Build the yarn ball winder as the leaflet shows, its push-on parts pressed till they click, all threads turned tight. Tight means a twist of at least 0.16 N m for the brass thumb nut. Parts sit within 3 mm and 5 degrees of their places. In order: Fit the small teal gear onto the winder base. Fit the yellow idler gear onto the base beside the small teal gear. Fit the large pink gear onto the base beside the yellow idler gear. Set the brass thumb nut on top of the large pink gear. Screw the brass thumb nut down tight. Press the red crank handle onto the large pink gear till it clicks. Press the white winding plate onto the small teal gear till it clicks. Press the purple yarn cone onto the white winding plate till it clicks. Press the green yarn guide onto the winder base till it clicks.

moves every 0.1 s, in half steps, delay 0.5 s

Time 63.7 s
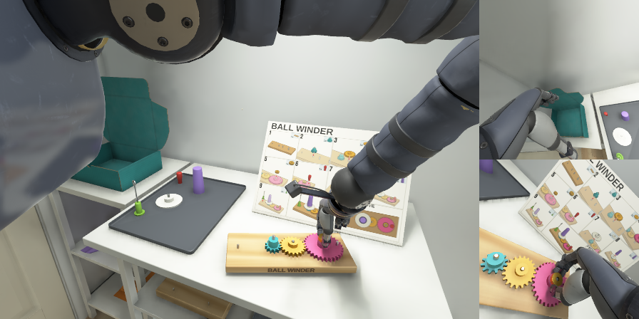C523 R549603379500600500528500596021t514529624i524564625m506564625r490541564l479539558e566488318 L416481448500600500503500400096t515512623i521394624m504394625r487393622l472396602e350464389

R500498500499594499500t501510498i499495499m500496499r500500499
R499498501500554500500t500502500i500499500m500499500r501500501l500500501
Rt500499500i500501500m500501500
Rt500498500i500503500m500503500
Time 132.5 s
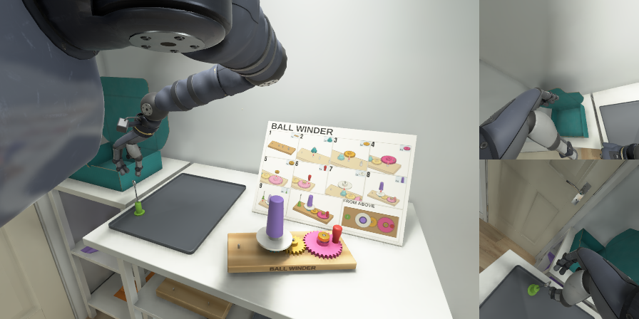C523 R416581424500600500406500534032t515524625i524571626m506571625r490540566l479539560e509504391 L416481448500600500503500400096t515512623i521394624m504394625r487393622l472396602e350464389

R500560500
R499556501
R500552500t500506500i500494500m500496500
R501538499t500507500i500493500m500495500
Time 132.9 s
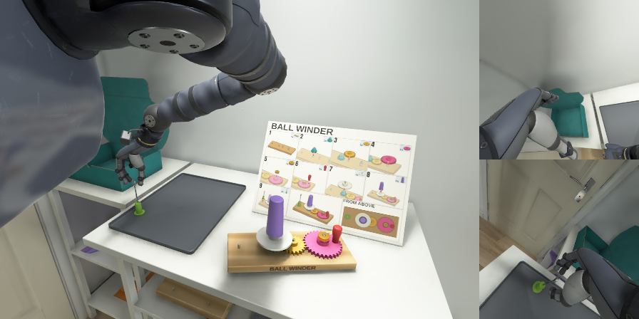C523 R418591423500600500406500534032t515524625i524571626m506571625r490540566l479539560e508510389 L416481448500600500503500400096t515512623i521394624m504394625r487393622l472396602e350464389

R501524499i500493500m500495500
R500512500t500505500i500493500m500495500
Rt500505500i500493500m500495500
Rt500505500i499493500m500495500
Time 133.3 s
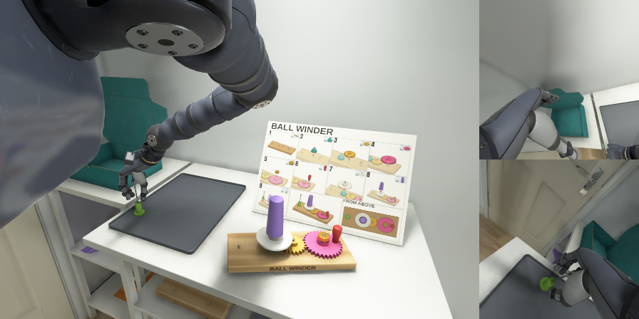C523 R418603423500600500406500534032t515524625i524570626m506570625r490540566l479539560e505515389 L416481448500600500503500400096t515512623i521394624m504394625r487393622l472396602e350464389

Rt500505500i499493500m500495500
Rt500503499i499497499m500499499
Rt501510497i499495498m500497498r500500499l500500499
R501498499t502516494i499493496m500494496r500500497l500500497
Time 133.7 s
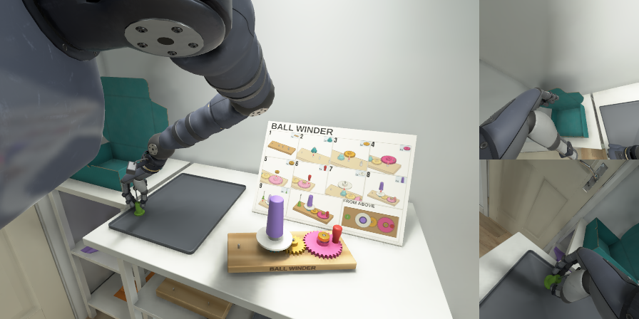C523 R418607423500600500406500534016t515531625i524561626m506564625r490540566l479539560e503519388 L416481448500600500503500400096t515512623i521394624m504394625r487393622l472396602e350464389

R506484497500502500500t503519493i498491496m499492496l501500497
R514468492500508500500r500500497
R539464477500516500500i498491497m499492497r500500497l501501498
R565470461500524500500i498490497r500500497l501500498
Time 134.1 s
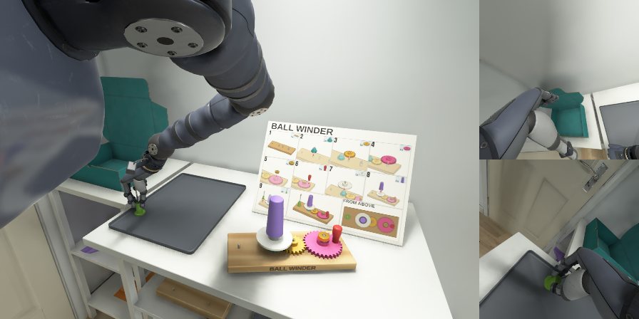C523 R418607423500600500406500534012t514532625i524557626m506561626r490540566l479539560e503519388 L416481448500600500503500400096t515512623i521394624m504394625r487393622l472396602e350464389

R580474454500526500500t502517494r500500497l500500498
R585476451500526500500r500500497l500500498
R587480450500526500500
R587486450500526500500r500501497l500501498
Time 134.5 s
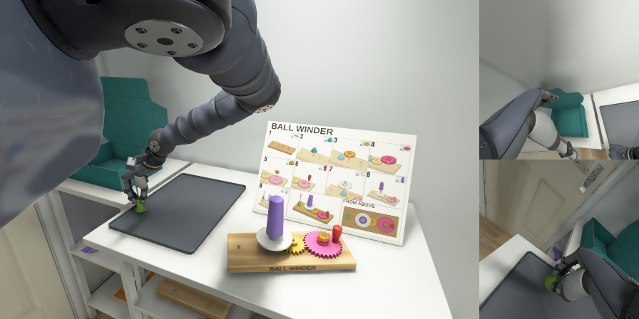C523 R420603421500600500407500538009t515535624i524557626m506561625r490540563l479539557e507517388 L416481448500600500503500400096t515512623i521394624m504394625r487393622l472396602e350464389

R587488450499524499500e576490429
R587488450499522499500e571480429
R590490450500524500500r499501499l500501499e567478422
R590494450500524500500
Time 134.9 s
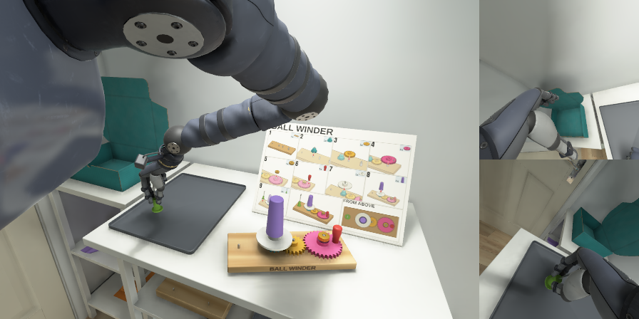C523 R441597410500600501418499557009t514535624i524556626m506561625r490540559l479540554e532519373 L416481448500600500502500400096t515512623i521394624m504394625r487393622l472396602e350464389

R588496448497522500500
R588496448497524500500r500502499l500500499
R588500448500524500500
R585502451500524500500
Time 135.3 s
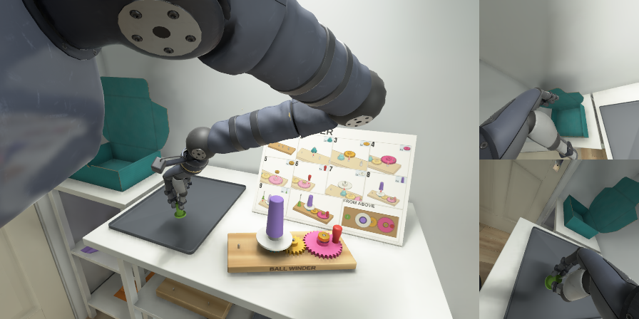C523 R461594399500600501430499572009t514535624i524556626m506561625r490541557l478541552e548516356 L416481448500600500502500400096t515512623i521394624m504394625r487393622l472396602e350464389

R578506455500522500500
R568512462500518500500
R546516473499512499500
R526516484499506499500
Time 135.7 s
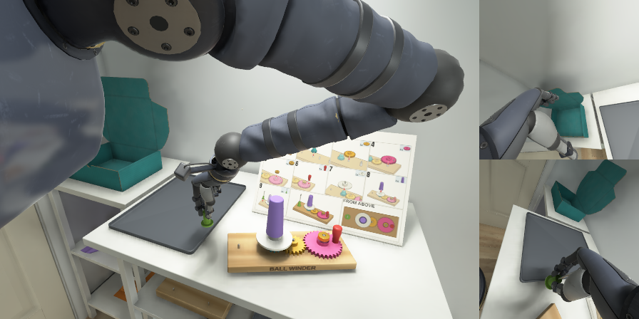C523 R478593389500600500443500582009t514535624i524556626m506561625r490542556l478542551e557510342 L416481448500600500502500400096t515512623i521394624m504394625r487393622l472396602e350464389

R510510493
hold
hold
R500500500
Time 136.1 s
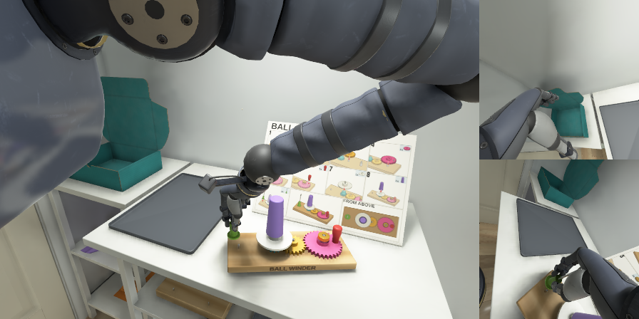C523 R495595380500600500456500590009t514535624i524556626m506561625r490543556l478542551e563501328 L416481448500600500502500400096t515512623i521394624m504394625r487393622l472396602e350464389

hold
hold
hold
hold
R497506500
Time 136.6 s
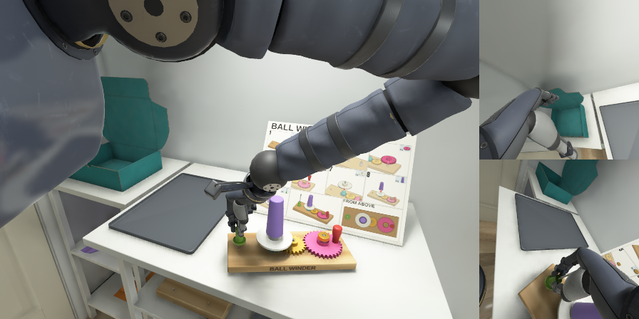C523 R497597378500600500457500590009t514535624i524556626m506561625r490543556l478542551e564500326 L416481448500600500503500400096t515512623i521394624m504394625r487393622l472396602e350464389

R497512500
R497514500
R499514499
R500516500
R500516500
R500510500
hold
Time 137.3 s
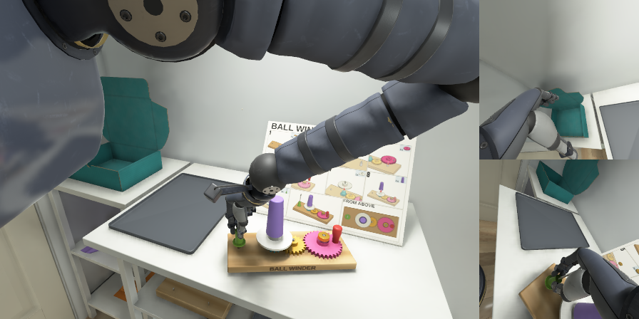C523 R496599378500600500457500590009t514535624i524556626m506561625r490543556l478542551e563501327 L416481448500600500503500400096t515512623i521394624m504394625r487393622l472396602e350464389

hold
R500512500t503525490i497487494m500489495
R500522500t504527489i497486494m500488495
R501528499t504528488
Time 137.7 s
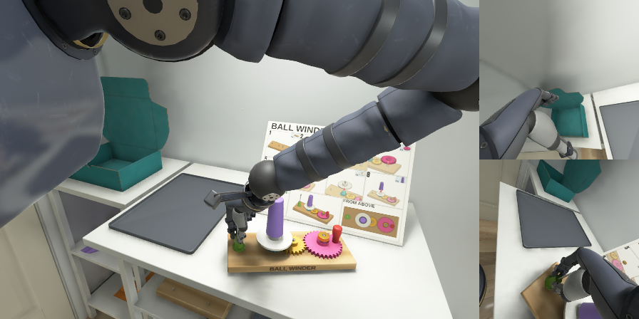C523 R496602378500600500457500590008t514535624i524556626m506560625r490543556l478542551e563503327 L416481448500600500503500400096t515512623i521394624m504394625r487393622l472396602e350464389

R501530499m500488495
R500518500
R500504500
R500502500
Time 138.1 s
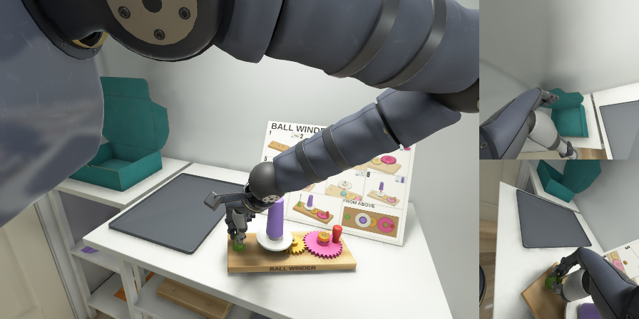C523 R496602378500600500457500590007t514534624i524554625m506560624r490543556l478542551e563504328 L416481448500600500502500400096t515512623i521394624m504394625r487393622l472396602e350464389

hold
hold
hold
R500496500
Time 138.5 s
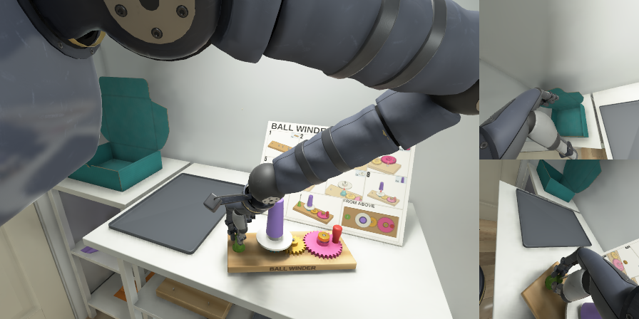C523 R496603378500600500457500591007t514535624i524554625m506560624r490543556l478542551e563504328 L416481448500600500502500400096t515512623i521394624m504394625r487393622l472396602e350464389

R500490500
hold
hold
hold
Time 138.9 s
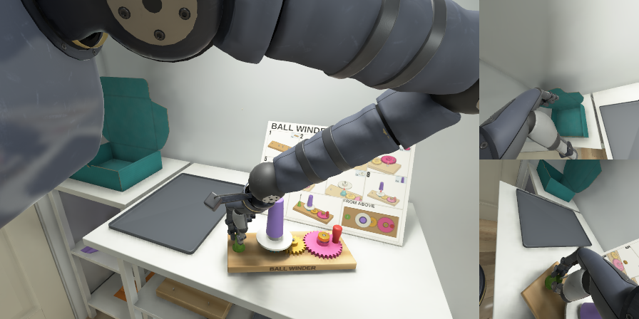C523 R496603378500600500457500590007t514535624i524554625m507560624r490543556l478542551e563504328 L416481448500600500503500400096t515512623i521394624m504394625r487393622l472396602e350464389

hold
R497498500
R497502500t502521492i497490496m499490496
Rt501507498i499497499m500496499
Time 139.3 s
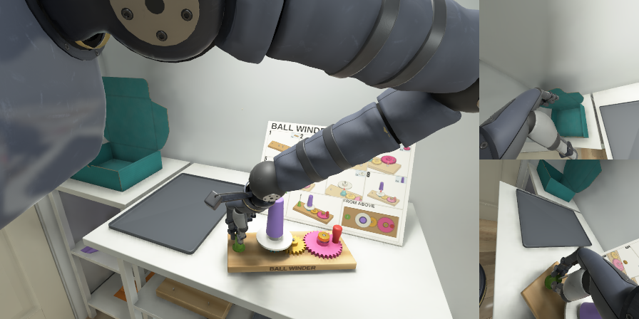C523 R497602378500600499457501590007t515535624i524554625m507560625r490543556l478542551e563503327 L416481448500600500503500400096t515512623i521394624m504394625r487393622l472396602e350464389

Rt500499500i500501500m500501500
Rt500498500i500502500m500502500
Rt500498500i500503500m500504500
R501498499t500497500i500504500m500504500
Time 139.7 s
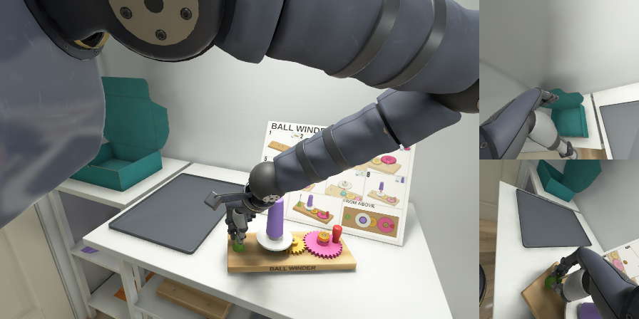C523 R496602378500600500457500590008t515535624i524554625m506560625r490543556l478542551e563504327 L416481448500600500502500400096t515512623i521394624m504394625r487393622l472396602e350464389

R501492499t501489500i500515500m500511500r500498504l500499504
R500480500t501491500m500508500r500499504l500499503
R500466500m500504500r500498507l501498505
R500446500r500500504l500500503
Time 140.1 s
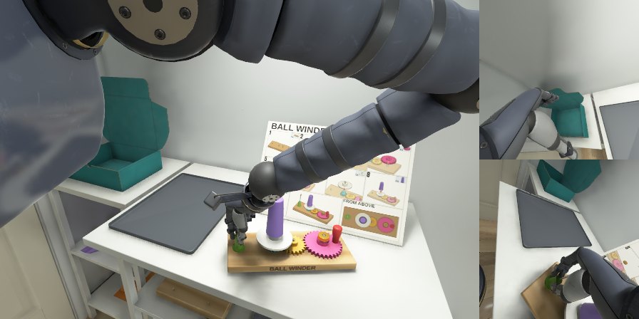C523 R496602378500600500457500590013t514531624i524557625m506563625r490543556l478542551e563504328 L416481448500600500502500400096t515512623i521394624m504394625r487393622l472396602e350464389

R500428500r500501503l500501503
R499420499r500500502l500500502
R499420499i499500500l501500502
R500418500
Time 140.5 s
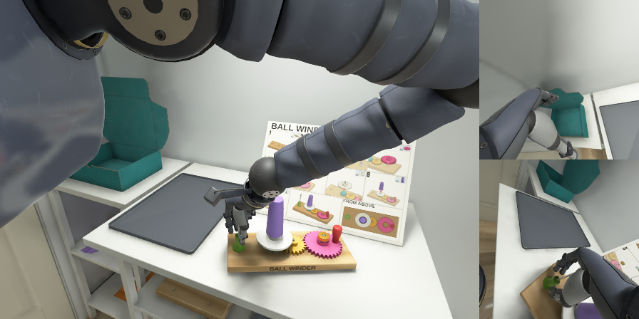C523 R496599378500600500457500590033t515523625i524570625m506572625r490542559l478540554e563502327 L416481448500600500503500400096t515512623i521394624m504394625r487393622l472396602e350464389

R496420504r500499501l501500501
R477438522r500499501l500499501
R453460541r500499501
R436476557r500500501l500499501
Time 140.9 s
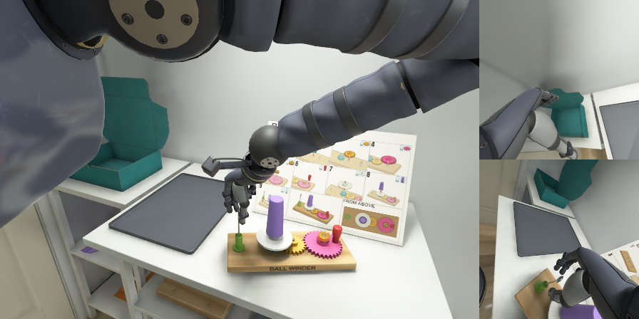C523 R496581378500600500457500590035t515522624i524572625m506571625r490541564l478540558e566490321 L416481448500600500503500400096t515512623i521394624m504394625r487393622l472396602e350464389

R430484565e481570588
R428488567e471562598
R430490562
R440490550
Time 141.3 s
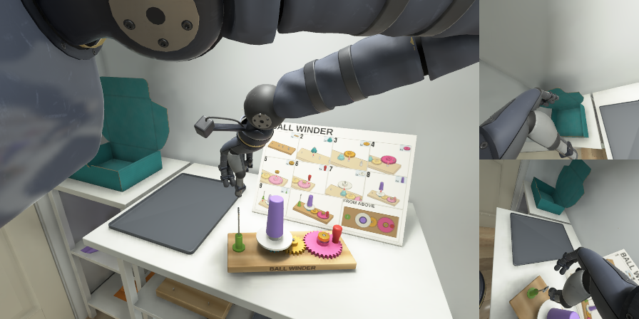C523 R493568381500600500457500590035t515522624i523572625m506571625r490540565l478540559e566486319 L416481448500600500503500400096t515512623i521394624m504394625r487393622l472396602e350464389

R456492538
R474496524
R485498514
R494498505
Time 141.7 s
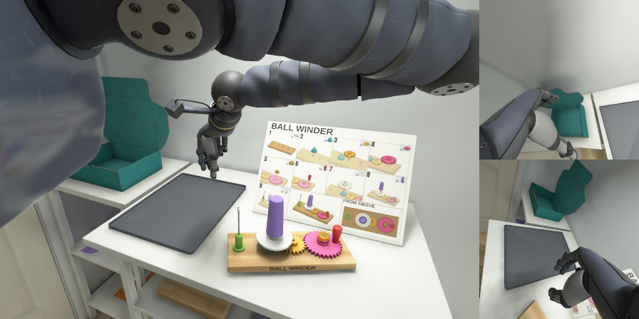C523 R477565395500600499457501590035t515522624i523572625m506571625r490540566l478539560e561500337 L416481448500600500503500400096t515512623i521394624m504394625r487393622l472396602e350464389

hold
hold
hold
hold
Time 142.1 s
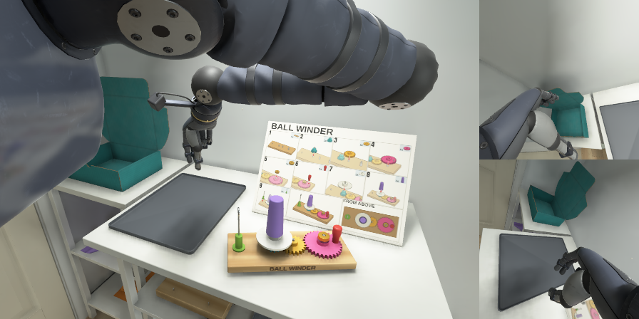C523 R469563403500600499457501590035t515522624i523572625m506571625r490540566l478539560e555508350 L416481448500600500503500400096t515512623i521394624m504394625r487393622l472396602e350464389

hold
hold
hold
hold
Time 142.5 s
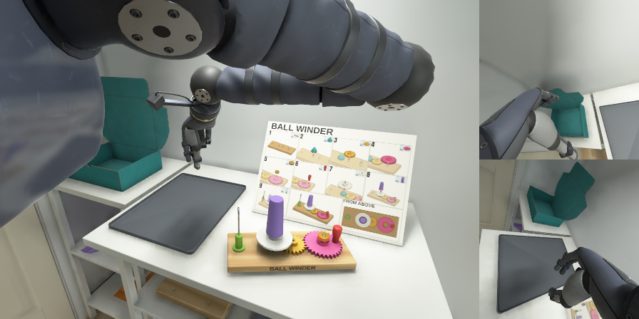C523 R468563403500600500457500590035t515522624i523572625m506571625r490540566l478539560e554508351 L416481448500600500503500400096t515512623i521394624m504394625r487393622l472396602e350464389

hold
hold
hold
hold
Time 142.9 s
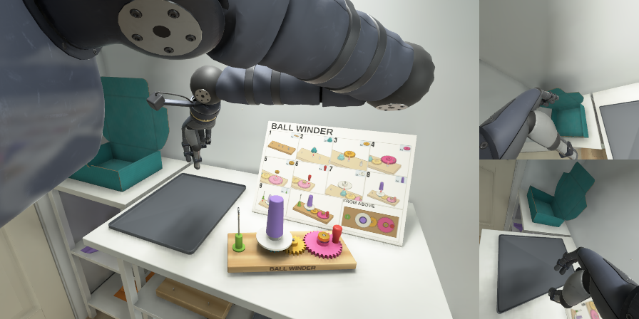C523 R468563403500600500457500590035t515522624i523572625m506571625r490540566l478539560e554508351 L416481448500600500503500400096t515512623i521394624m504394625r487393622l472396602e350464389

done
